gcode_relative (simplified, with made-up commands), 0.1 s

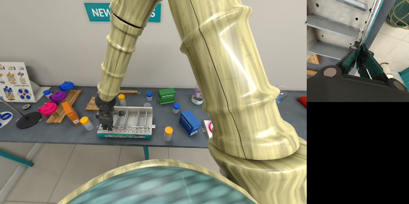R 536 139 94, 7 23 -97, -96 29 0, 4. Base. Camera 127 -21 682, 66 -18 -73, -26 -96 0

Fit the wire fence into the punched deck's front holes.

G91 G1 X-0.1 Y-1.0 Z-1.3 A0.0 B0.0 C0.0 S0.0
